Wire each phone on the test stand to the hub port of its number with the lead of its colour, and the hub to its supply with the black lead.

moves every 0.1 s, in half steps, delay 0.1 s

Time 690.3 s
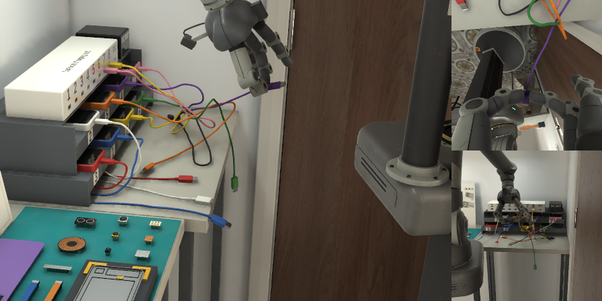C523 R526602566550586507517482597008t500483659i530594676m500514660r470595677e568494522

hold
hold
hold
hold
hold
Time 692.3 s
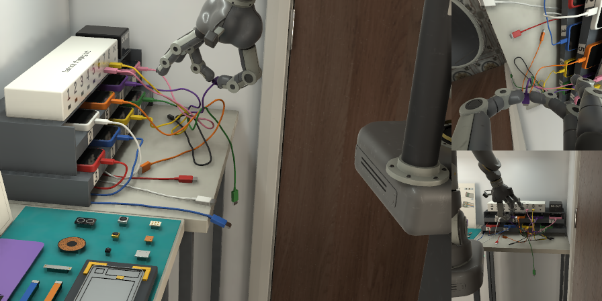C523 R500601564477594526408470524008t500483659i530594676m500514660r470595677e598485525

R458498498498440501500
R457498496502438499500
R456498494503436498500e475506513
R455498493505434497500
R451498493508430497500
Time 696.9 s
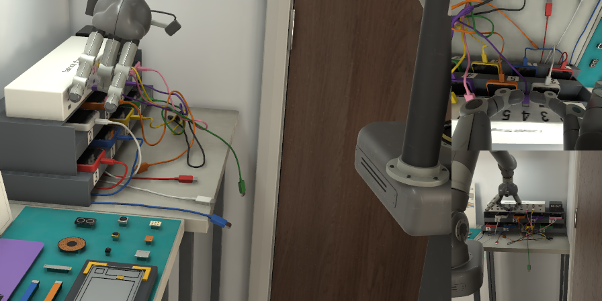C523 R453604559475597498495497400008t500483659i530626656m500514660r470626656e560501538

R501500497505502537500
R501500497506504543500
R499500498507504545500
R499500498508502542500
R499500498506502532500
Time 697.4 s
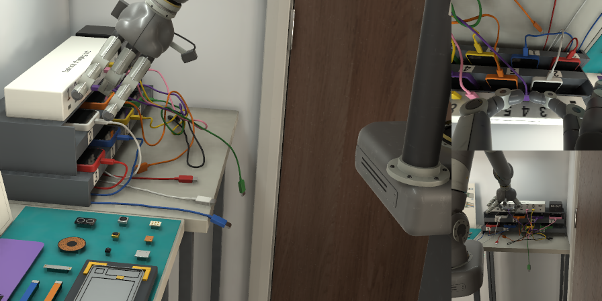C523 R453604558440580504493499400008t500483659i530626656m500514660r470626656e574493539

R499500498504502521500
R499502498503502517500
R497500499502500515500
R497500499501500509500
hold
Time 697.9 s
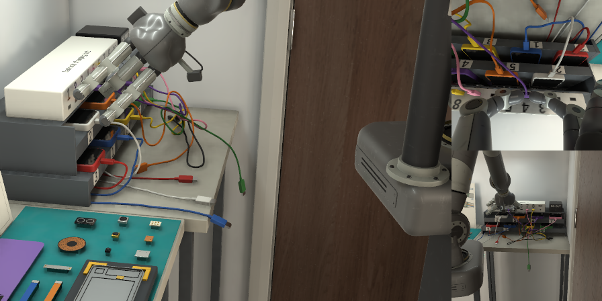C523 R453604558429570507491501400008t500483659i530626656m500514660r470626656e578493545

hold
R497500499
Rt500504498i500499501m500491495r500498502
R494500499500498500500t500509495i500496503m500488494r500494506
R490500499t500514491i500492506m500480488r500493506
R484502501497494499500t500517490i500492507m500477485r500493506
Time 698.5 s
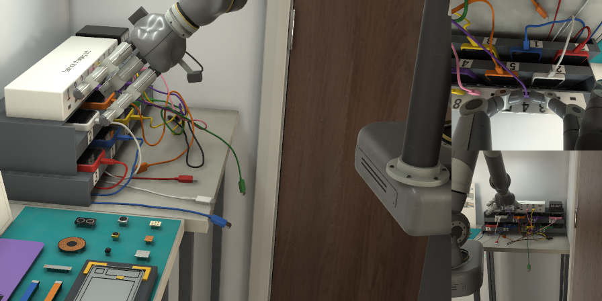C523 R453604558428569507491501400008t500483659i530623659m500514660r470623659e578493545

R479502501496490500500i500492506r500492506
R478502502496490500500i500492506m500476485r500492506
R478502502496488500500i500492506r500492506
R481500500496492500500i500492505r500492505
Ri500492505r500492505
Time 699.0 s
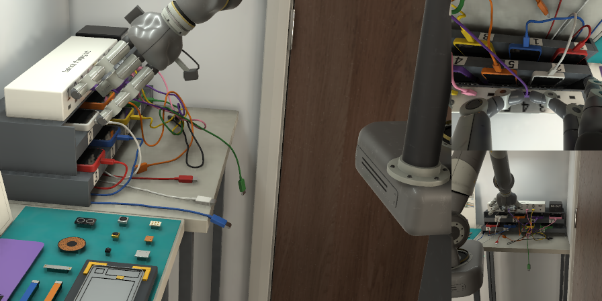C523 R451604559428569499499497400009t500483658i530611668m500515660r470612667e579496555

Ri500492505r500492505
Ri500492504r500492505
hold
hold
R491500501t500509495i500501500m500486492r500499500
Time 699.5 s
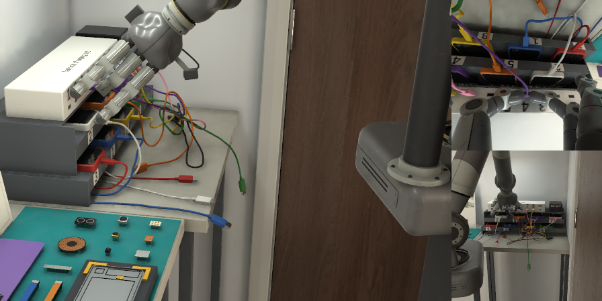C523 R451604559428569498499496400009t500483658i530599674m500515660r470601674e579496556

R498500501t500501500i500503499m500498500r500502499
R500500500500498500500t500499500m500501500
R502500499t500497500m500503500
R504494500t500496500m500505500
R509490499501500497500t500495500i500505497r500504498
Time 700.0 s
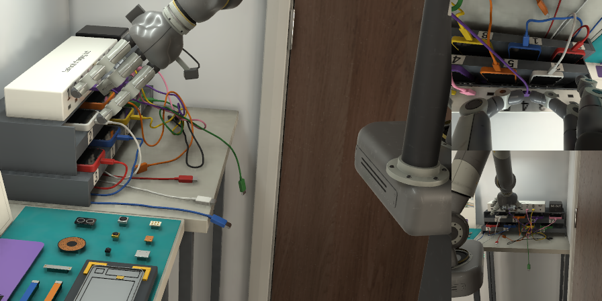C523 R451603558428569498500496400011t500482658i530602673m500516661r470603673e581496557

R511484498501502490500i500513491r500512492
R512482497501502483500t500498499i500515490m500501499r500516489
R513478494502504477500i500515489r500514489
R521476496500508474500i500511491r500510492
R527472497501512471500i500508494r500506494
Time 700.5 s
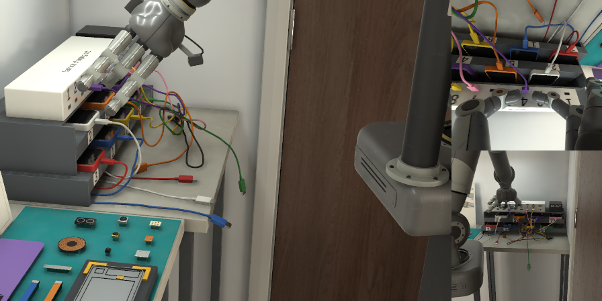C523 R455599558438578500497498400018t500478658i530618663m500520660r470619662e581492542

R532476499500518469500i500505496r500504496
R554484497488540470500
R581494494475566471500r500502498
R597500493468582475500
R599506497464590480500
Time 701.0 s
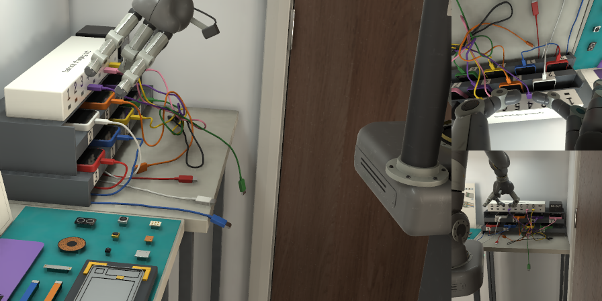C523 R471595557461592507459489410018t500478657i530624657m500520660r470624657e586488532

R593512501466594484500
R584516509470596486500
R575522514474596488500
R567526520476596489500
R558530525480596491500
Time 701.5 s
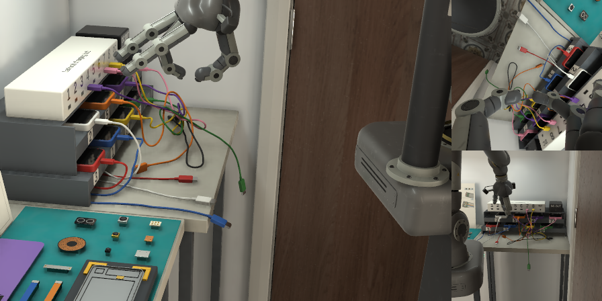C523 R494599559479598506404480482018t500478657i530624657m500520660r470624657e593486529

R551532529487596494500
R542532533492592495500
R536532534497588495500
R533538541497588492500
R530544545497592492500
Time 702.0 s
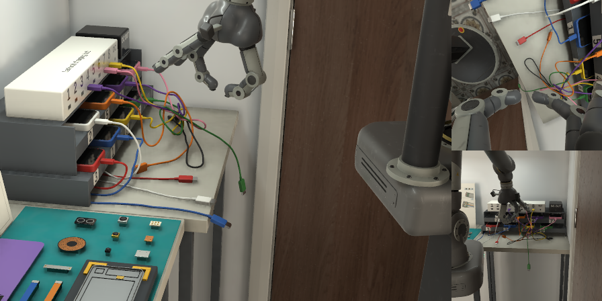C523 R507608568490599510426486566018t500478657i530624657m500520660r470624657e590487531

R526552550496592493500
R525560551497584495500
R518560548495568496500
R514556541494554499500
R510546534497542499500
